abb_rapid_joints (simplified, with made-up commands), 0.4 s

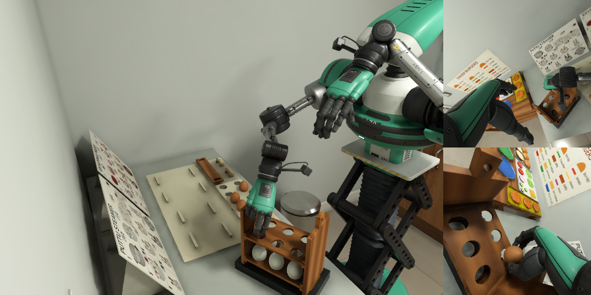R joints 69 17 -67 77 48 -69 6, 587 4 190, 9 -23 -97, 71 70 -10, 32, tips 15 23 124, 24 71 126, 6 69 125, -10 42 56, -22 42 51. L joints 97 37 -51 107 69 -113 56, 457 125 512, 0 0 -100, -100 0 0, 96, tips 15 12 123, 21 -106 124, 4 -106 125, -13 -107 122, -28 -104 102. Torso joints 328. Base. Camera 1076 607 829, -47 -76 -44, -84 54 -4
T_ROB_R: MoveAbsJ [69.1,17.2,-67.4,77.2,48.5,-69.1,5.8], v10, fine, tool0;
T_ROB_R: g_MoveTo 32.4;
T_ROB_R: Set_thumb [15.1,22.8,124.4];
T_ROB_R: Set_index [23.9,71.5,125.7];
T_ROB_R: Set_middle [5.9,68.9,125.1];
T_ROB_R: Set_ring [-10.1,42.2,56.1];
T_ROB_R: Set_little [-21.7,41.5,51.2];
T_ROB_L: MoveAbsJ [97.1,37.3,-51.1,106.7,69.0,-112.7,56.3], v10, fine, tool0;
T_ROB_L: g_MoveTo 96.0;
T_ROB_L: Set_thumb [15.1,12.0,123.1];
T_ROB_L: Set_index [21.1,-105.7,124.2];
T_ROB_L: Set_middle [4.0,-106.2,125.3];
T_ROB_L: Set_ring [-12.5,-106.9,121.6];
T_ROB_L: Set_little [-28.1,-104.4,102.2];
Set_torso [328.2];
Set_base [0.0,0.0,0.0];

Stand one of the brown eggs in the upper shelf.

T_ROB_R: MoveAbsJ [67.8,17.5,-67.8,76.8,47.7,-67.5,5.6], v40, fine, tool0;
T_ROB_R: g_MoveTo 17.4;
T_ROB_R: Set_thumb [17.0,40.6,120.3];
T_ROB_R: Set_index [22.4,60.4,123.4];
T_ROB_R: Set_middle [5.5,62.3,123.0];
T_ROB_R: Set_ring [-10.1,42.3,55.8];
T_ROB_R: Set_little [-21.2,41.1,51.7];
